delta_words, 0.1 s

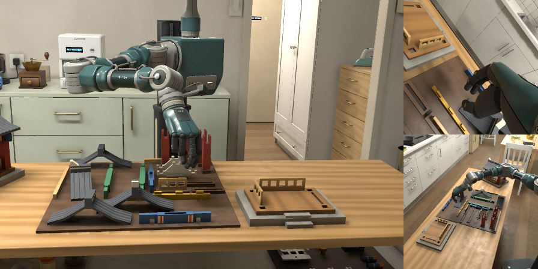R -27 359 1104, -2 100 1, 50 2 -87, 18, tips 15 30 125, 24 63 125, 6 63 125, -10 41 66, -21 39 60. Base. Camera 480, 1 25 97, 100 -3 0

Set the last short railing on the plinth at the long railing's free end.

R right 2 up 3 away 4 tipaway 0 close 1t500500500i500500500m500500500r500500500l500500500 B476536499
